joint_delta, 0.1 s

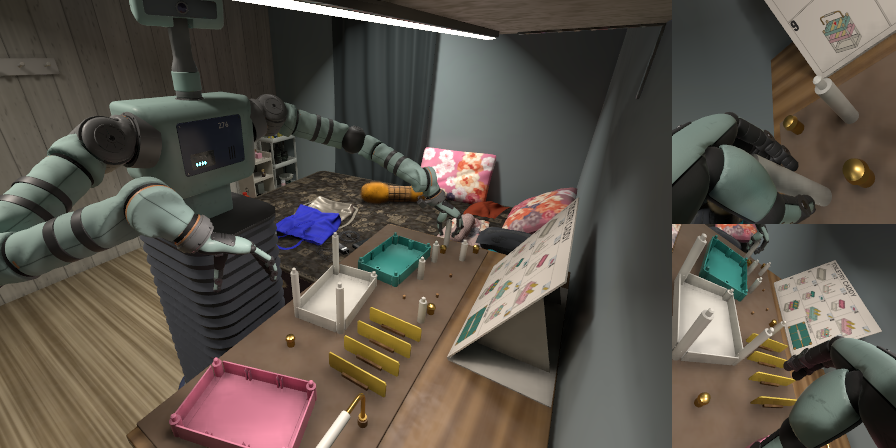R joints 28 64 -19 123 98 -77 17, 421 -211 1020, 5 7 -100, 61 78 9, 81, tips 13 -10 103, 18 89 104, 3 90 105. L joints 45 61 -53 63 65 -49 58, 582 482 860, 0 0 -100, -93 -38 0, 24, tips 13 -20 105, 18 -56 106, 4 -57 105. Torso joints 309. Base. Camera 852 -509 1374, -53 72 -44, 81 59 -2

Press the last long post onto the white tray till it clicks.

R499499500500499501499500 L499484491476488522494491t500496500i500507500m500505500 B500500500
